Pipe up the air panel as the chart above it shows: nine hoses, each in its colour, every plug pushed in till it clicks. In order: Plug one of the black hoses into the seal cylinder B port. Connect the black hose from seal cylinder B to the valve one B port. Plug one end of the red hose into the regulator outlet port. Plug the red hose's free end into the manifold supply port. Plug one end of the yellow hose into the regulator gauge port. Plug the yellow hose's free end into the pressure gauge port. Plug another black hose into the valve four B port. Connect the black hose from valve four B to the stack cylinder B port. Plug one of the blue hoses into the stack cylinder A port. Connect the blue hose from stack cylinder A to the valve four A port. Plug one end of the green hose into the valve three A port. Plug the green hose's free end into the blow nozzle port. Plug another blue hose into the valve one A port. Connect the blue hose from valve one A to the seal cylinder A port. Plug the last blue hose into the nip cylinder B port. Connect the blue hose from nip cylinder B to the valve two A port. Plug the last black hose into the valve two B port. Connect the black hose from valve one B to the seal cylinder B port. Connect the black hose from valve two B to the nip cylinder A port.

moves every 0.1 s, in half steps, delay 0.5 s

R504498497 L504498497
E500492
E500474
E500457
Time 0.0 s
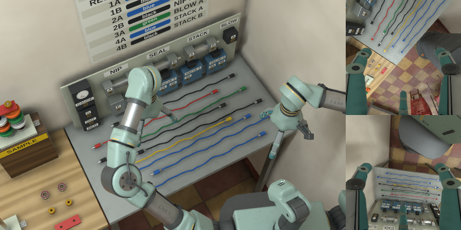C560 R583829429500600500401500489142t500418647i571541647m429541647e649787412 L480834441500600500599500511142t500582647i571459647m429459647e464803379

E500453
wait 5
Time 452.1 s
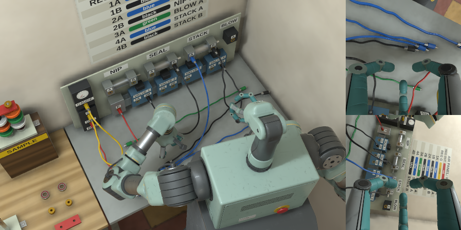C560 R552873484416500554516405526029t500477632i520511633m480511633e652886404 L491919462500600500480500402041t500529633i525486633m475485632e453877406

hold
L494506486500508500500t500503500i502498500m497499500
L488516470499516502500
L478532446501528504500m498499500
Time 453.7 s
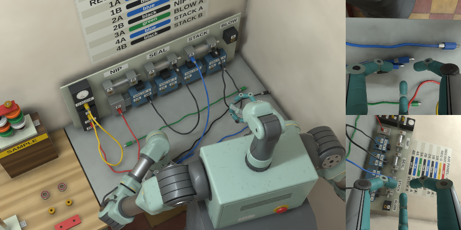C560 R552872483416500554516405525029t500477632i520511633m480511633e652886404 L482934443496600501447499415047t500532633i527484633m473484633e451882382

L488506522
L488506522
L490502522
L491500518
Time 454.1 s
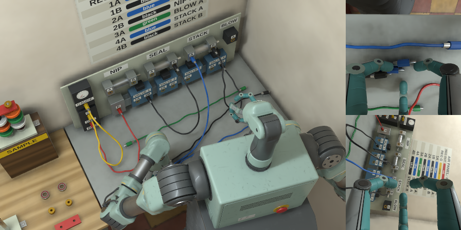C560 R552872484416500554516405526029t500477632i520511633m480511633e652886404 L482937444496600501447498415047t500532633i528485632m473484633e452883382

L494500515i499498501
L495500509
Lt500500499
Li499497501
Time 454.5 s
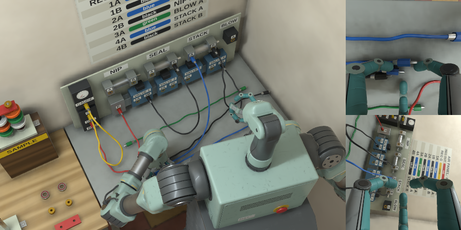C560 R552872483416500554516405526029t500477632i520511633m480511633e652886404 L480938448496600501447498415047t500532633i528485632m473484633e452882385

hold
hold
Li499497502
hold
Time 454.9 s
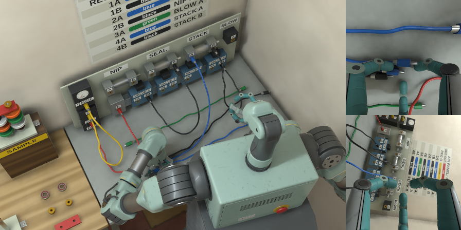C560 R552872483416500554516405526029t500477632i520511633m480511633e652886404 L479938451496600501447498415047t500532633i528485632m473484633e452882387

hold
L502500494
L501500490i499496501
L501502482
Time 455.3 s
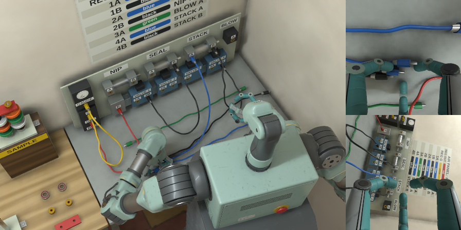C560 R552872483416500554516405526029t500477632i520511633m480511633e652886404 L479938451496600501447498415047t500532632i528485632m473484633e452882387

L501502473
L503502468t500500501e500504471
L502502463i502499502
L503502468i502500502
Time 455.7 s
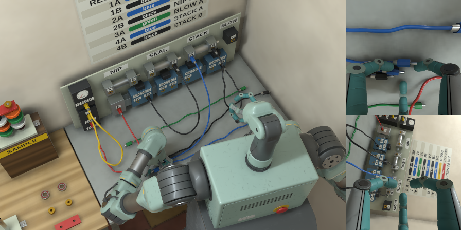C560 R552872483416500554516405526029t500477632i520511633m480511633e652886404 L479938451496600501447499415047t500532632i527485633m473484633e452882387

L501502473i503500502
L499496481i503501502
L495488486i504501502
L495478495500502500500i504502502
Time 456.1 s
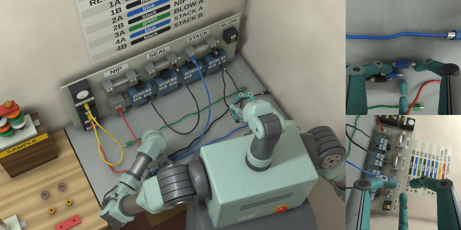C560 R552872484416500554516405526029t500477632i520511633m480511633e652886404 L479938448496600501447499415047t500532632i524480632m473484633e452882384

L497466503t500497500i501506501m502501500
L507458519501506498500t500499500i499505499m503501499
L518456532501510496500t500498500m502501500
L525462536501510496500t500500499m502501499
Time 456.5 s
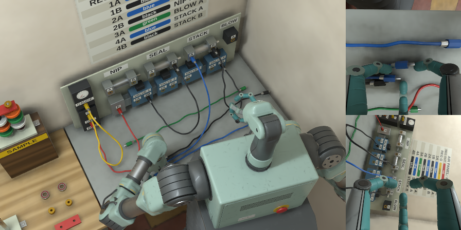C560 R553872483416500554516405526029t500477632i520511633m480511633e652886404 L479938444496600501447499415047t500532633i524479632m473484633e451882381

L524470532501508496500t500497498i496503497m505503498
L516482519t500502500i499501499m501500500
L508490508501504498500t500499500i500500501m499500501
Lt500500501
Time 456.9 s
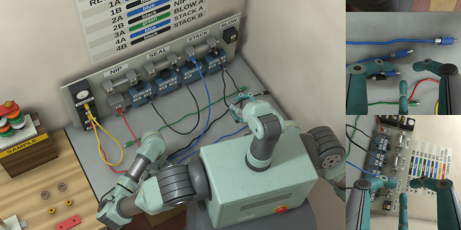C560 R552872483416500554516405526029t500477632i520511633m480511633e652886404 L479933445496600501446499416044t500530633i526485633m475485632e449881382

Li501499501
hold
hold
L499512496500498500500
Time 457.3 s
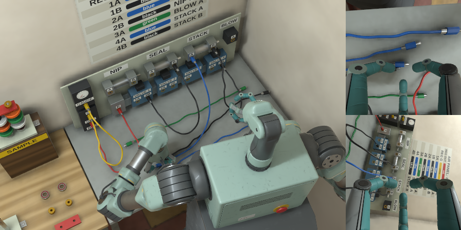C560 R552872484416500554516405526029t500477632i520511633m480511633e652886404 L483929450498600502442500419040t500530632i524486631m477487631e449880388

L498526491
L499542489e521518477
L499550487501498498500e523520475
L501546490e522518479
L502536494e518514488
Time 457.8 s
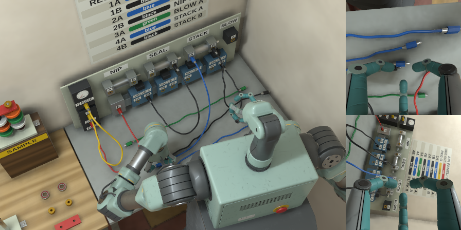C560 R552872483416500554516405526029t500477632i520511633m480511633e652886404 L483929450499600502441501419041t500529633i525485633m475486632e449880389

L504522499500498500500
L508510500
L510504501
L508500500t500495500i496502500m504502500
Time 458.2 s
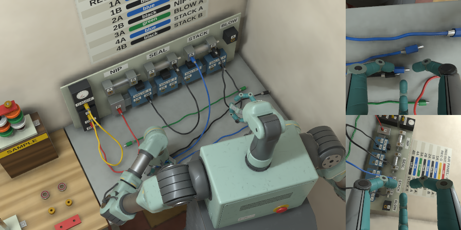C560 R552872483416500554516405526029t500477632i520511633m480511633e652886404 L483936449499600502442501418041t500529633i525485633m475486632e452882386

L506500502t500487500i490506500m510506500
Li490506500m510506500
L499500504t500490500i490506500m511506500
L496500505t500492500i501499500m499499500
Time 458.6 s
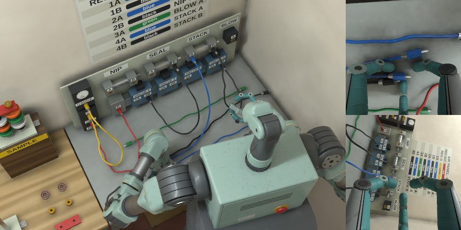C560 R552872483416500554516405526029t500477632i520511633m480511633e652886404 L483940449499600502443501418041t500529633i525485633m475486632e454884384

L496502507t500502499i496501498m505502498
L496504507t500497496i489505494m511505494
L496502507t500495495i484508492m515508491
L496500505t500493495i485508491m515508491
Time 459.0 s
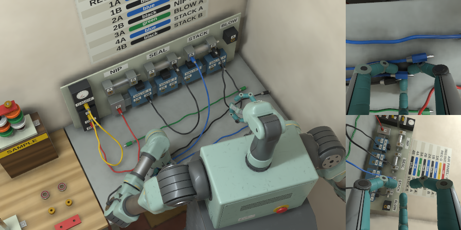C560 R552872483416500554516405525029t500477632i520511633m480511633e652886404 L484940449499600502443501418023t500518633i518490633m482491633e455884385

Li486505492
Lt500495497i488503494
hold
Lt500495497
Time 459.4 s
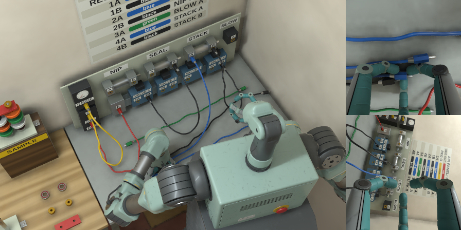C560 R552872483416500554516405526029t500477632i520511633m480511633e652886404 L484940451500600502443501418017t500516631i516493632m485493632e455884386

Lt500494497i488502494m514508491
L498494499
L499486498
L499468498
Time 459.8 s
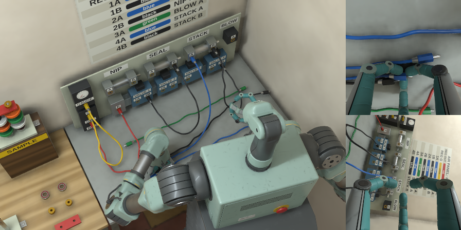C560 R553872483416500554516405526029t500477632i520511633m480511633e652886404 L484940451500600502443501418012t500513630i513497630m486493632e455884386

L501450498
L501440498
L501446496
L501460496
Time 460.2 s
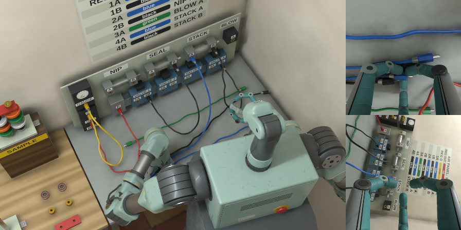C560 R553872483416500554516405526029t500477632i520511633m480511633e652886404 L484940451500600502443501418012t500513630i513497630m486493632e455884386

hold
hold
hold
hold
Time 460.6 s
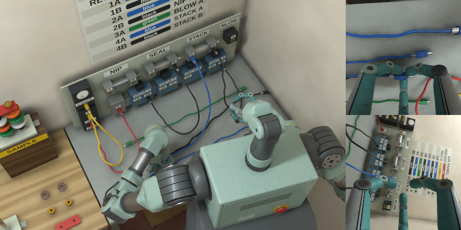C560 R552872484416500554516405526029t500477632i520511633m480511633e652886404 L483933451499600502443501418012t500513630i512498630m486493632e453883388

R489492493504496499500 L505490505502506501500
R477484487507494496500 L513482514506512500500
R462476479512488493500 L523466529511520499500e510500525
R451470474515486492500 L532452542515528498500e513500535
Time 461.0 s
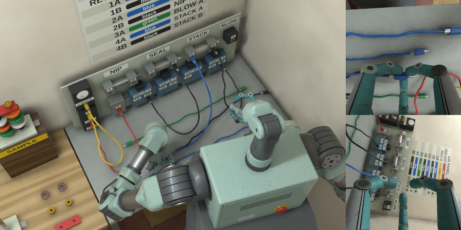C560 R552872483416500554516405526029t500477632i520511633m480511633e652886404 L484929451499600502443501418012t500513630i512498630m486493632e450881389

R451472474515486492500 L541438555519536499500e516498548
R458474478512488493500 L547430563521544500500e515494558
R473484486 L551426564523546500500e516492562
R486490492505494497500 L550424566523548500500e516490562
L550424566523548498500
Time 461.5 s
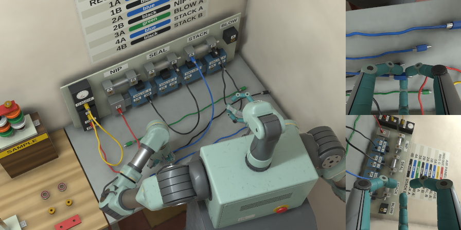C560 R549870482414500551513403522029t500477632i520511633m480511633e650887405 L486927454500600505438504422012t500513630i512498630m486493632e451881391

L550424568523548498500
L550424568523546498500
L550424568523546498500
L550424568523546498500e529486562
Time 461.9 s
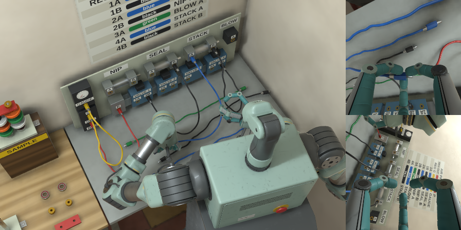C560 R542867479411500546508402517029t500477632i520511633m480511633e646889409 L493916464503599516421512439012t500513630i512498630m486493633e453880399

L550424568523548498500e533486561
L550424566523548498500
L550426566523546498500
L545430562523544498500
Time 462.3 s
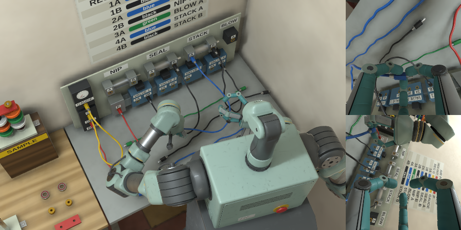C560 R542867478410500545508402516029t500477632i520511633m480511633e647888410 L501904475509596527409519464012t500513630i512498630m486493633e456878409

L540436557521540500500
L533448544517532498500
L524460532513522499500e523488529
L514476516508512500500e518496517
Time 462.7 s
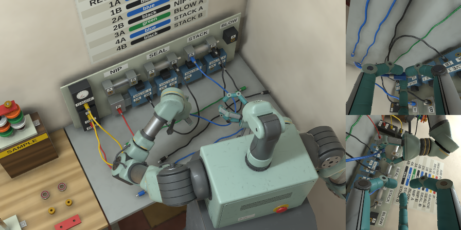C560 R542867478410500545508402516029t500477632i520511633m480511633e647889410 L509892487518592535403522492012t500513630i512498630m486493633e460875419

L506486508504506499500
L502494501
hold
R501496498 L499498496500500500500
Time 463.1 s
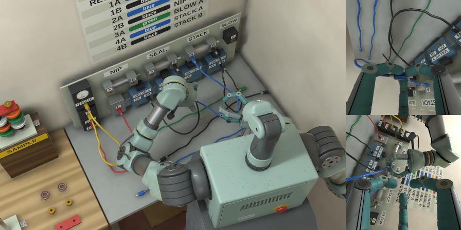C560 R542867478410500545508402516029t500477632i520511633m480511633e647888410 L516883496527588540404522515012t500513630i512498630m486493633e464871427

hold
R496502501499502502500
R488512505496506507500
R475530514492510512500
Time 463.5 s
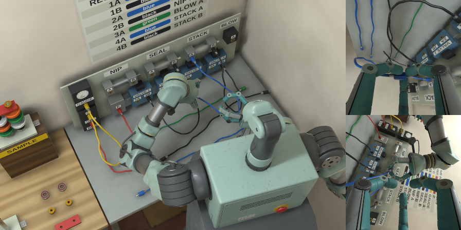C560 R542867478410500545508402516029t500477632i520511633m480511633e647889410 L517881498529587541405522520012t500513630i512498630m486493633e466871429

R460548524486514521500
R446558537485516523500
R437558547485516523500
R434542552489514516500
R435524555493508511500
R439508548
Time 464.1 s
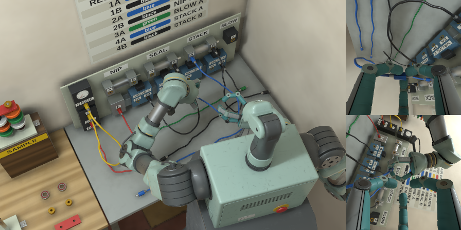C560 R540868480412498547511402517029t500477632i520511633m480511633e644890409 L517881498528587541404522520012t500513630i512498630m486493633e466871429

R450498540 L501496498
R462494527
R475494516
R485496508
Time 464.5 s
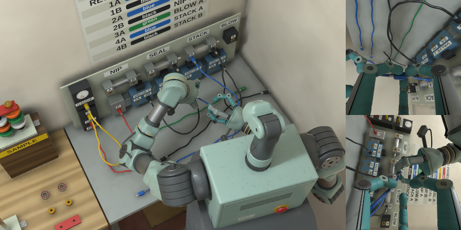C560 R532877487416492554525406523029t500477632i520511633m480511633e632894408 L517881498528587541404522520011t500513630i512498630m486492633e466871429

R493496502
hold
hold
Rt500505500i496497500m505498500
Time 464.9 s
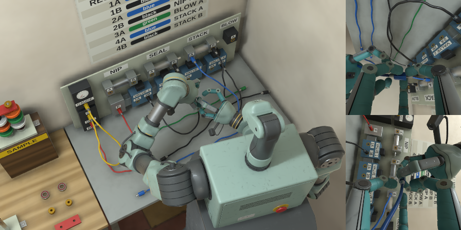C560 R523878494417490556527407524029t500477632i520511633m480511633e622896414 L517881498528587541404522520011t500513630i512498630m486492633e466871429

hold
Rt500505500i496497500m505498500
Rt500504500i495498500m505497500
Rt500503500i495498500m504497500
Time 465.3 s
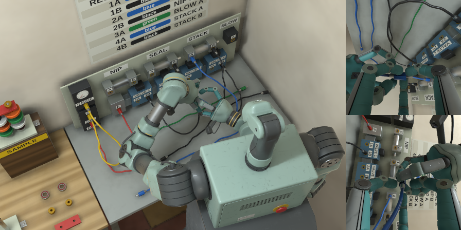C560 R520878495417491556527407524029t500477632i520511633m480511633e620896415 L517881498528587541404522520011t500513630i512498630m486492633e466871429

Rt500503500i495498500m504497500 Li488502493m515509489
Rt500504500i496497500m505497500
Rt500504500i496497500m505497500
Rt500499500i496497500m505497500
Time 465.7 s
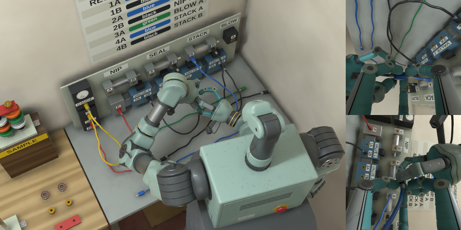C560 R521878495417491556527407525020t500482632i516509633m484509633e620896415 L517881498528587541404522520011t500513630i512498630m486492633e466871429

Ri500500499m505497500
Rt500506496i493496494m508496493
Rt500514492i485492487m515492486
Rt500515491i483491486m515492484
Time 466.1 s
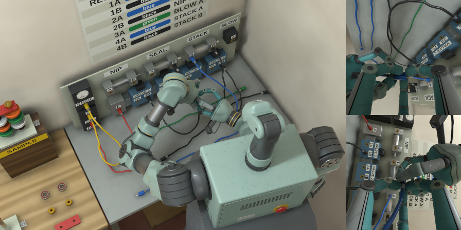C560 R521878495417491556527407525011t500486633i511507633m489506633e620896415 L517881498528587541404522520011t500513630i512498630m486493633e466871429

Rt500513492i485491487m514492486
Ri484490487
Rm515491486
Rt500513491
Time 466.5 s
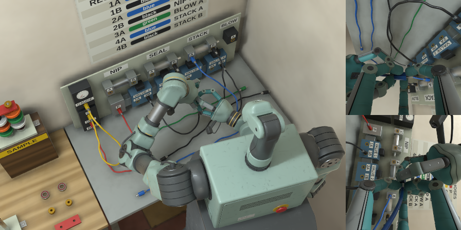C560 R521878495417491556527407525007t500485633i510505633m492504634e620896415 L517881498528587541404522520011t500513630i512498630m486493633e466871429

Ri483490486m516491485
Ri483489485
Rt500514490i482489485m516490484
Ri482489484m517490483 Lt500496498i492502496m512506493
Rt500515490i481489484 Lt500499499i497500499m504502498
Rt500515489i481488483 Lt500501500i501500500m499500500
Rm518489482 Lt500502500i502499500m498499500
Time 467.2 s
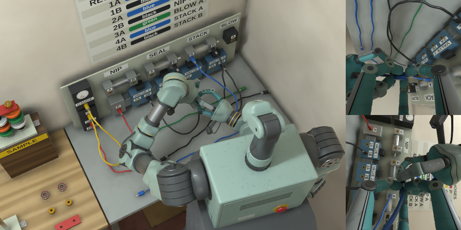C560 R521878495417491556527407525005t500487633i509506633m493505633e620896415 L517881498528587541404522520011t500513630i512498630m486493633e466871429

Rt500516489i480488482 Lt500503500i503498500m498499500
Rt500516488i480488481m519489481 Lt500504500i503497500m497498499
Lt500513502i511490501m490494499
Rt500517487i479487480m520489480 Li510490502m491494499
Li508491502m494496500
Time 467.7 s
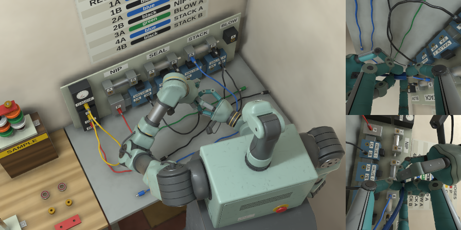C560 R521878495417491556527407525005t500487633i509506633m493504633e620896415 L517881498529587541404522520014t500514631i513498630m484492634e466871429

Ri478487479m521488479
Li502495501
Li502495501
hold
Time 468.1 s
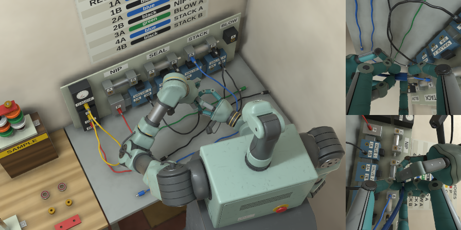C560 R521878495417491556527407525005t500487633i509506633m493504633e620896415 L517881498528587541404522520029t500523632i519493631m479489633e466871429

Li501495502
L503496497i501495502
Li500495502
L503494497i500495502
L500488494
L497478489i500495501
L491462481i499495501
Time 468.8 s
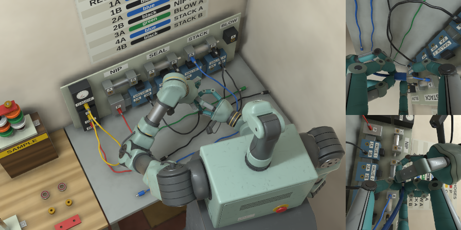C560 R521878495417491556527407524005t500488633i509506633m493504633e620896415 L517881498528587541404522520041t500529633i526487632m475486633e465871429

R501496498 L486450475500498500500
R510494503498502501500 L481446472501492496500i500502500e461468506
R522492510493506504500 L483454472502486492500i500504499
R542486520487510511500 L485472479502476486500
R562482530483514516500 L491490487503468480500
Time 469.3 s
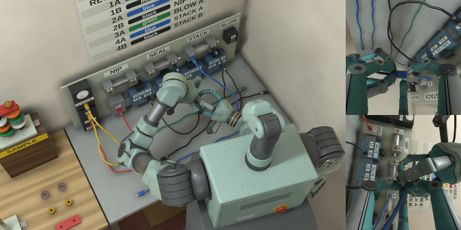C560 R521878495417491556527407525005t500488633i509506633m493504633e620896415 L517879497529587541405522520043t500529633i525483634m475486633e464870429

R582474539478516521500 L494508492504462476500
R598472550472520526500 L497520497506458477500e529556456
R609472557469522529500 L501524498507456475500e538560452
R612478560469522529500 L501526498507454475500e545562450
